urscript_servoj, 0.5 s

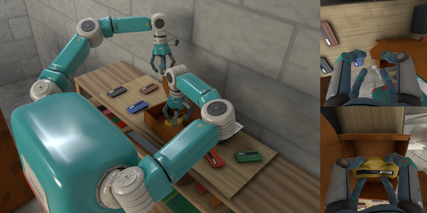R joints 109 30 -81 85 -77 85 126, 468 -8 112, 7 0 -100, -65 76 -5, 53, tips 0 -34 123, 39 0 123, 0 33 123, -33 0 123. L joints 117 51 -96 65 -51 89 -13, 558 191 222, -2 -21 -98, 65 -74 14, 45, tips 0 29 123, 29 0 123, 0 -29 123, -29 0 123. Torso joints 329. Base. Camera -191 -643 853, 53 60 -60, 76 -65 3
servoj([1.8968, 0.5201, -1.4187, 1.4869, -1.3427, 1.4817, 2.2032]) # right
rq_move(148) # right
set_thumb([0.000, -0.034, 0.123]) # right
set_index([0.039, 0.000, 0.123]) # right
set_middle([0.000, 0.033, 0.123]) # right
set_ring([-0.033, 0.000, 0.123]) # right
servoj([2.0455, 0.8904, -1.6708, 1.1332, -0.8888, 1.5497, -0.2344]) # left
rq_move(164) # left
set_thumb([0.000, 0.029, 0.123]) # left
set_index([0.029, 0.000, 0.123]) # left
set_middle([0.000, -0.029, 0.123]) # left
set_ring([-0.029, 0.000, 0.123]) # left
set_torso([0.329])
set_base([0.000, 0.000, 0.0000])

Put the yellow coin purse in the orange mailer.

servoj([1.8019, 0.4851, -1.4839, 1.4989, -1.4361, 1.3838, 2.2220]) # right
rq_move(154) # right
set_thumb([0.000, -0.032, 0.123]) # right
set_index([0.037, 0.000, 0.123]) # right
set_middle([0.000, 0.031, 0.123]) # right
set_ring([-0.032, 0.000, 0.123]) # right
set_thumb([0.000, 0.029, 0.124]) # left
set_index([0.030, 0.000, 0.123]) # left
set_middle([0.000, -0.030, 0.123]) # left
set_ring([-0.030, 0.000, 0.123]) # left
